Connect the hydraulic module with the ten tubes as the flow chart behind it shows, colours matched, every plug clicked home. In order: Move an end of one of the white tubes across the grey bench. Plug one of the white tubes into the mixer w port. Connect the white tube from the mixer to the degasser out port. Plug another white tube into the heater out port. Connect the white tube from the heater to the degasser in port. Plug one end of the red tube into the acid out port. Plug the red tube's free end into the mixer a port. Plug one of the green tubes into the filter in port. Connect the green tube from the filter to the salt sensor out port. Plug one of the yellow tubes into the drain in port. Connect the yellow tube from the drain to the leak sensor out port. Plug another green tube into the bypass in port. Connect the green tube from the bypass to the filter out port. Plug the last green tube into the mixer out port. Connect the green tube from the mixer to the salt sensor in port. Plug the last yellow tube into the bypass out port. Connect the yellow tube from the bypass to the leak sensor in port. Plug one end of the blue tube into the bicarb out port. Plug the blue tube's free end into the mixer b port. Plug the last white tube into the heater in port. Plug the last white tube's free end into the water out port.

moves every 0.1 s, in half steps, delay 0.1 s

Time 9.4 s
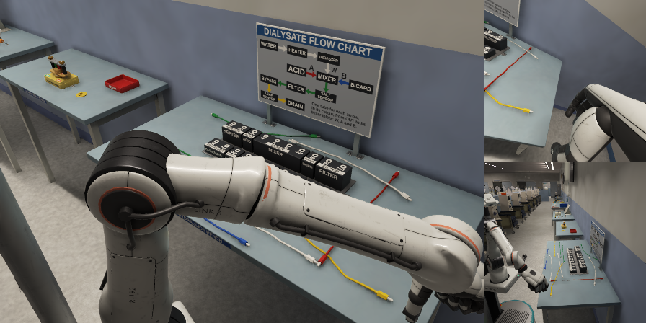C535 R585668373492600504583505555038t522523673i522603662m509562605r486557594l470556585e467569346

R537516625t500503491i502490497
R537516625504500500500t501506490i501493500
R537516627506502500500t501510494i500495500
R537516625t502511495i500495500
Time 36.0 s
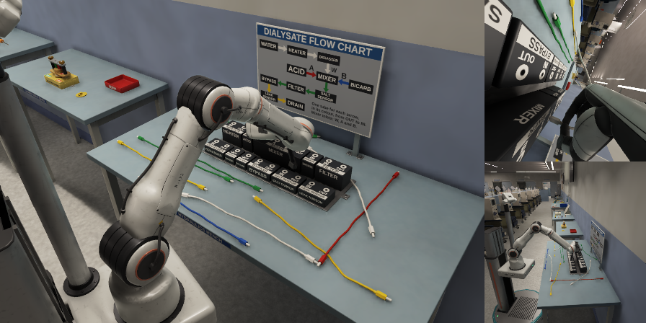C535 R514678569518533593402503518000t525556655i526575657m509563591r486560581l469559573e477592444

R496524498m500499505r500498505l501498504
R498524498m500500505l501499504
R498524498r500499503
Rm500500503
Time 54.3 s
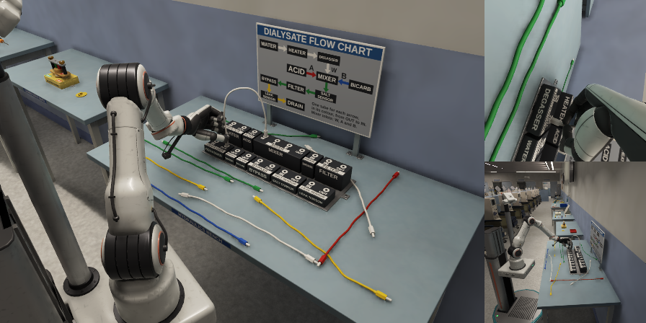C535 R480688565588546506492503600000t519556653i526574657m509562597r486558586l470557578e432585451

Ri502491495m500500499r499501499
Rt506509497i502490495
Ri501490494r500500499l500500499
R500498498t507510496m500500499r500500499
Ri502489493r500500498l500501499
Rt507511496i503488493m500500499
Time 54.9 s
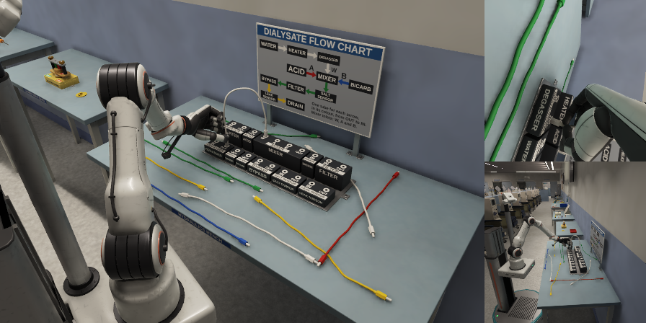C535 R480688566588546505492503600000t519556653i526574657m510562596r486559585l469557577e432585451

Rt507512495m500500498r500501499l501501499
Ri502487492r500501499
Rt505509496i499490493m499500500r500501500l501500500
Rt504500498i498499496m499500505r500499503l500499502
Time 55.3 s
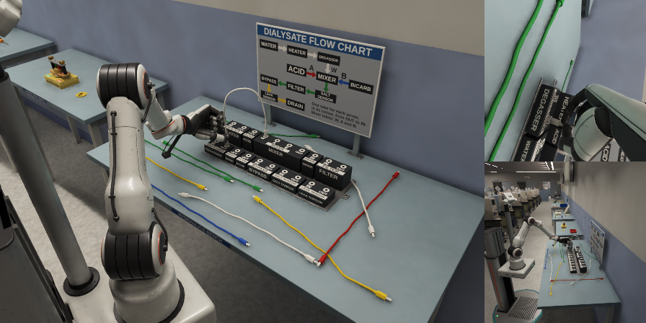C535 R480687566588547505492503600000t520557653i528574657m510562594r486559584l470558576e432585451

Rt504491501i498511499m499499509r500501505l501498507
Rt504488502i497514500m500500510r500498508l501498507
Rt504489502i497513500m500500503
Rt501494501i499506500m500500503r500498504l500500502
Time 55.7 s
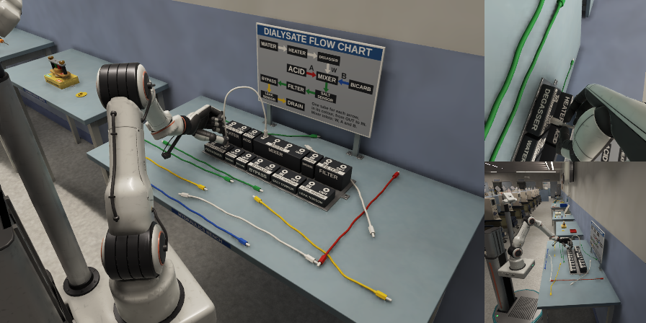C535 R480688565588546505492503600005t524548654i525586656m509562604r486558591l470556583e432585451

Rt500499500i500501500l500500501
Rr500500501
hold
Ri500499500
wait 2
R490496496
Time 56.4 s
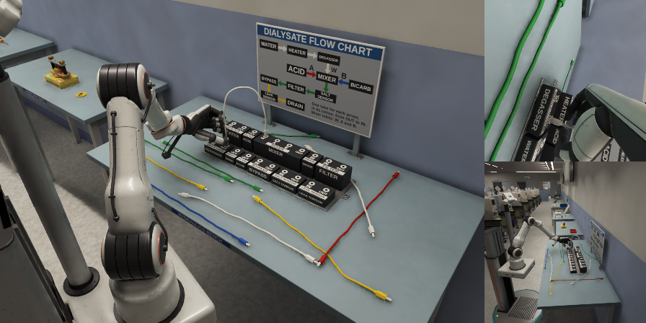C535 R480688566588546505492503600009t525545655i525589657m509561605r486557593l470556584e432585451

R478492495
R460484495
R450476491502502500500
R473464471504504502500
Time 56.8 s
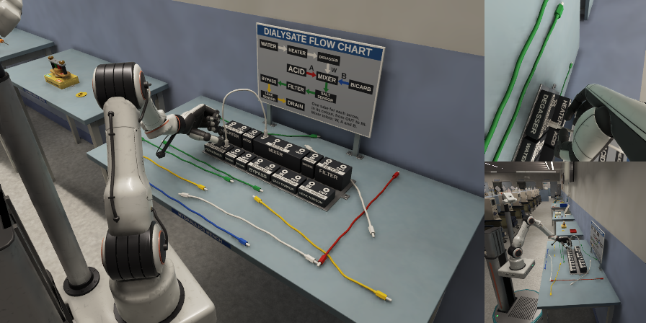C535 R473686565588546506492503600009t525545655i525589657m509561605r486557593l470556584e430584450

R503452446508508508500
R514442422512514514500
R514436408513518520500
R538438409513520522500
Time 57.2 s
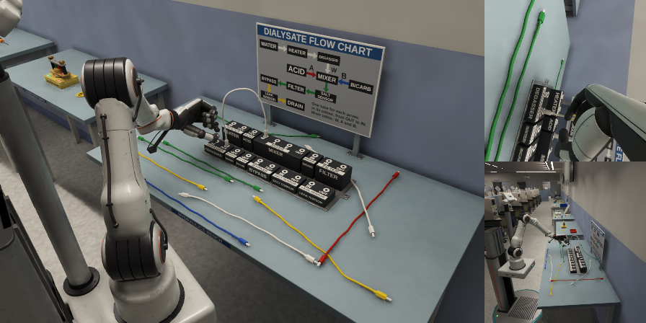C535 R472676552585552503499495600009t525545655i525589657m509561605r486557593l470556584e430577439

R572444418511522522500
R596454430509522522500
R606458441509522522500
R611460447511522520500
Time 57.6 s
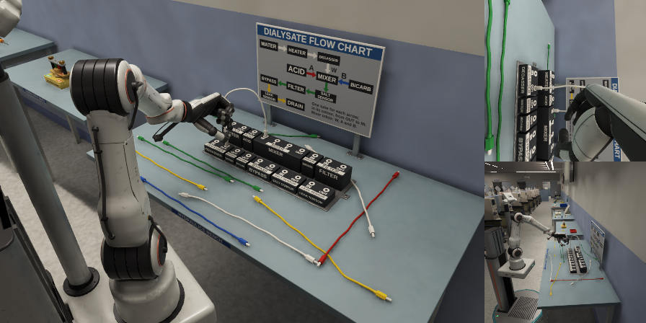C535 R487665536575566497515487598009t525545655i525589657m509561605r486557593l470556584e435570418

R611464451512522518500
R613466451512522518500
R615466453514522518500
R615468455514522516500
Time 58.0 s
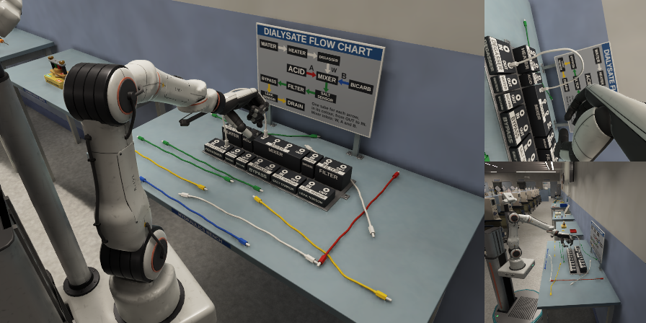C535 R511659525563577493532483593009t524545655i525589657m509561605r486557593l470556584e437568408

R615472457514524516500
R619474459518526518500
R617478465518524516500
R595486474516520512500
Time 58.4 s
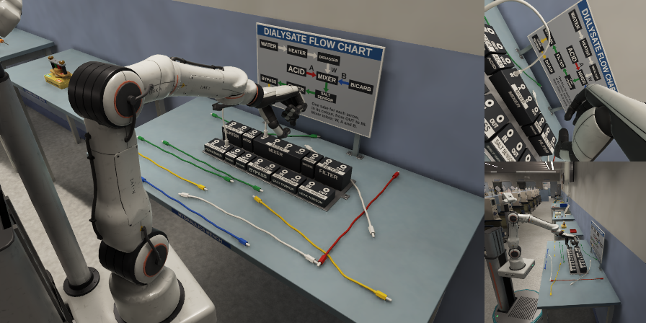C535 R536654516549587492551478583009t524545655i525589657m509561605r486557593l470556584e440568407

R570492482512516510500
R536496489506508504500
hold
hold
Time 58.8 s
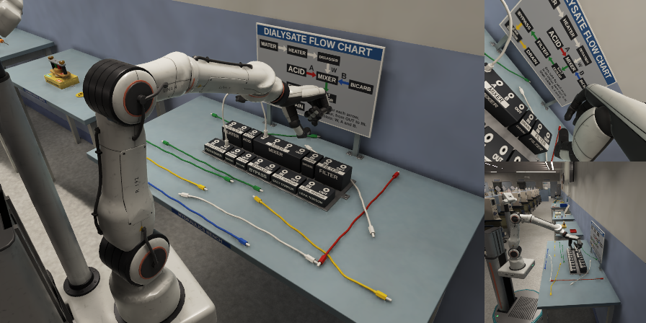C535 R548653513542591494560477577009t524545655i525589657m509561605r486557593l470556584e444569411

hold
hold
hold
B499503500
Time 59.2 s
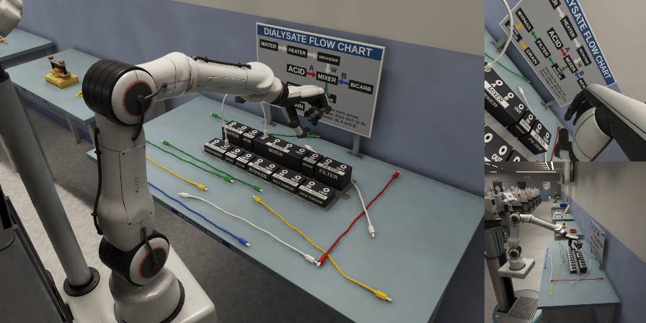C535 R548653513543590494560476577009t524545655i525589657m509561605r486557593l470556584e444569411

B497513500
R498498500 B494527500
B490541499
B487550499
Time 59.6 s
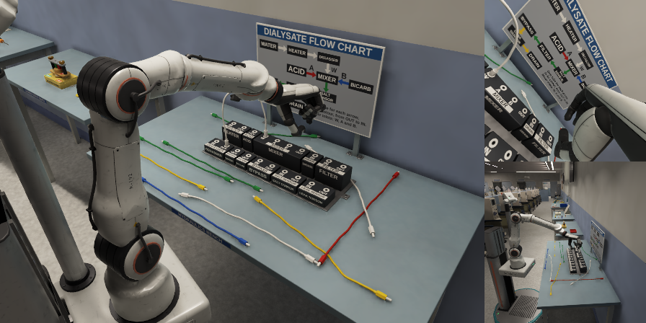C535 R543653518543590495560476577009t524545655i525589657m509561605r486557593l470556584e440569414

B486556499
B486558499
B486557499
B487551499
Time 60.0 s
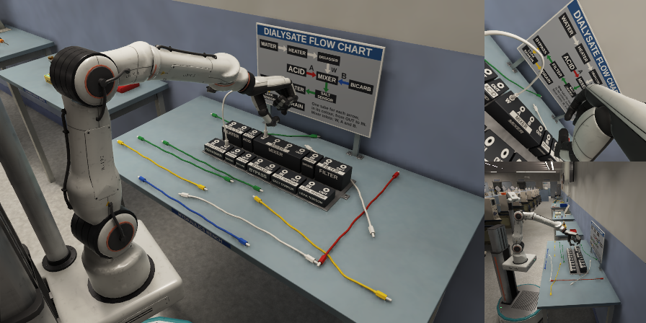C535 R524653535543590494560476577009t524545655i525589657m509561605r486557593l470556584e422569430

B490542500
B493531500
B496518500
hold
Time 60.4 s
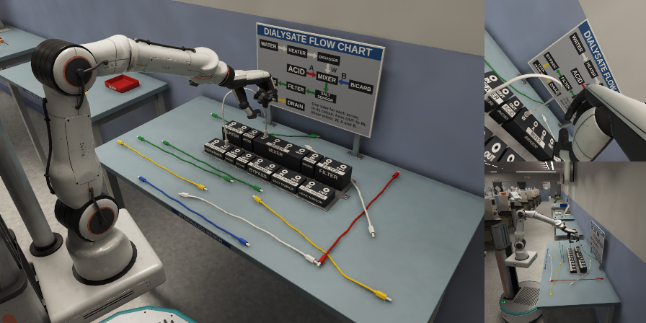C535 R511652546543590494560476576009t524545655i525589657m509561605r486557593l470556584e407569443

R502498496502500502500
hold
hold
hold
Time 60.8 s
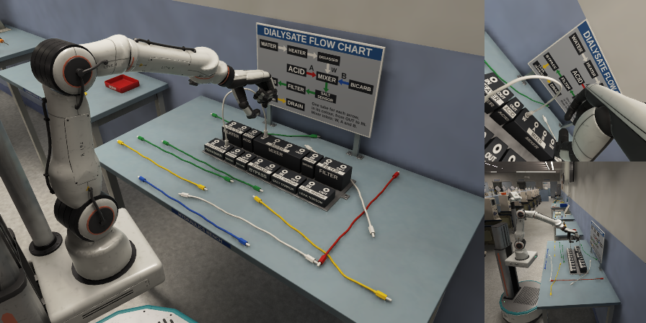C535 R511652546543590494560476576009t524545655i525589657m509561605r486557593l470556584e406569444

hold
hold
R522510503506506508500
R548522507512514516500
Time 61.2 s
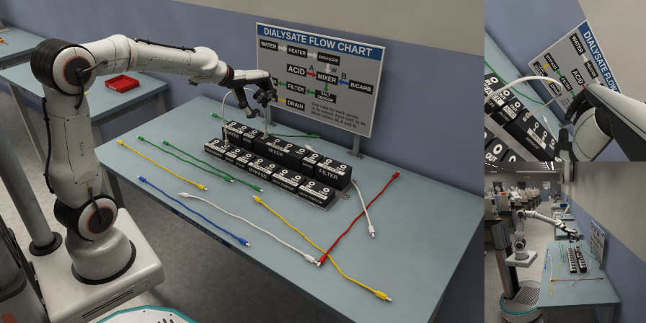C535 R511653547542591495561476576009t524545655i525589657m509561605r486557593l470556584e406569444

R576538512519524527500
R594548516525530535500
R604554519527530537500
R606556519529532535500
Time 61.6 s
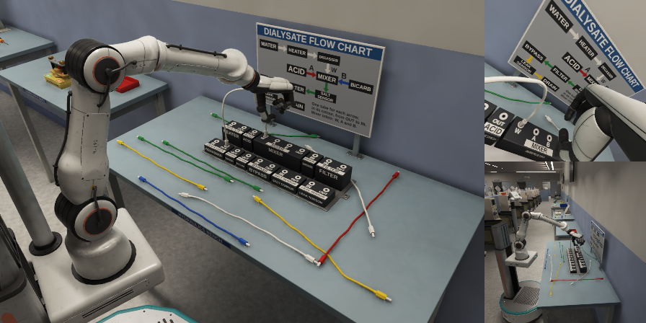C535 R527662551520598502578483560009t524545655i525589657m509561605r486557593l470556584e418573454

R604556517529532535500
R602562515529530533500
R592572514527526529500
R578582516523522523500
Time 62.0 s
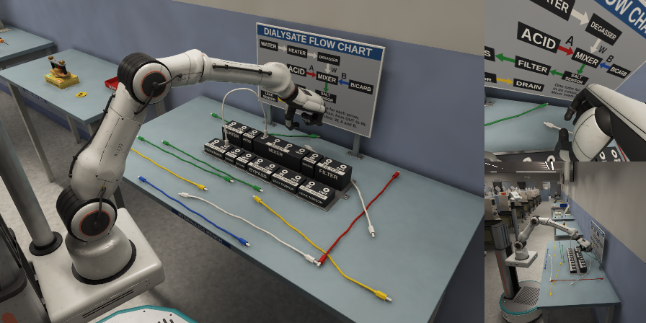C535 R547676556495598520592496539009t524545655i525589657m509561605r486557593l470556584e439586466

R558584516518516514500
R536576511510510508500
R518554506506504502500
R508538502504502498500
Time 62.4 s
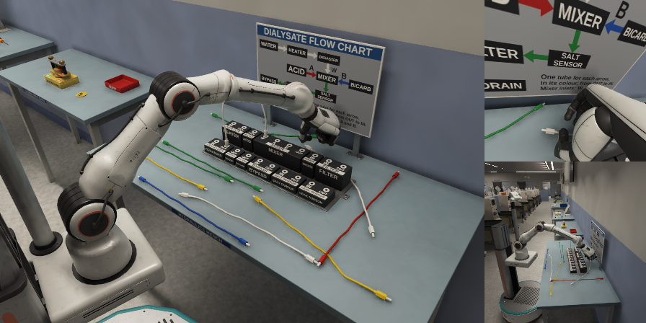C535 R558693560486594531595505530009t524545655i525589657m509561605r486557593l470556584e454600471

R500518500
hold
hold
R500498498
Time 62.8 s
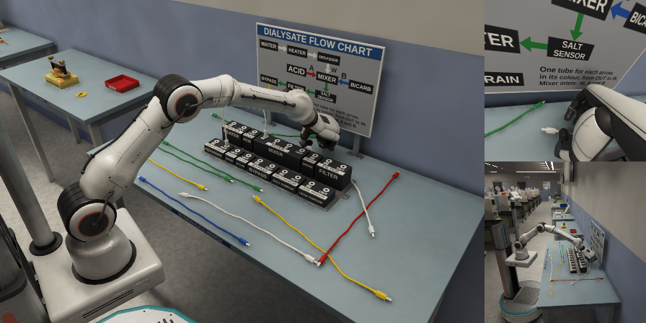C535 R559697560487594532596503529009t524545655i525589657m509561605r486557593l470556584e455602472

R500500498
R500510498
R498520498
R498530498
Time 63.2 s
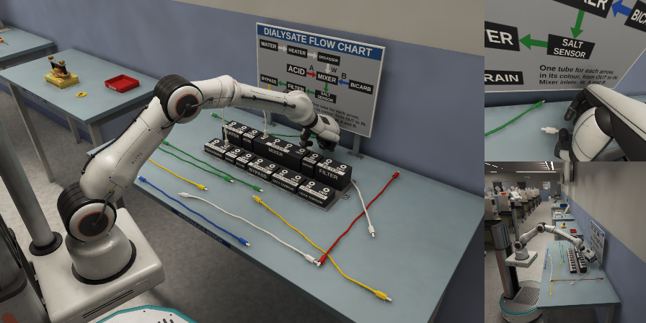C535 R559698560487594532596503529009t524545655i525589657m509561605r486557593l470556584e456603472

R498532498
R498530496
R498524496
R500516498
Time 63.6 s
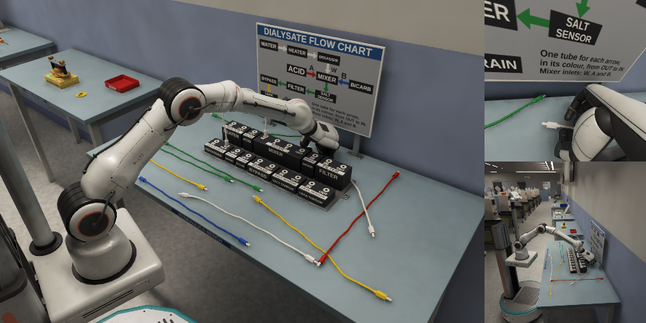C535 R559705560487594532596503529009t524545655i525589657m509561605r486557593l470556584e457605473

R500508500
hold
hold
R496504498t500504500i500496501
R494504498
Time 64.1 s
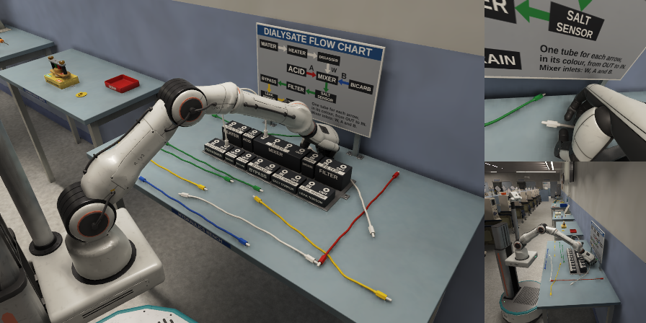C535 R559707560487594532596503529008t525545654i525588656m509561605r486557593l470556584e458606473

Rt500504500i500496501
Rt499503500i500496500
Ri500496500
Rt500503500i501496500
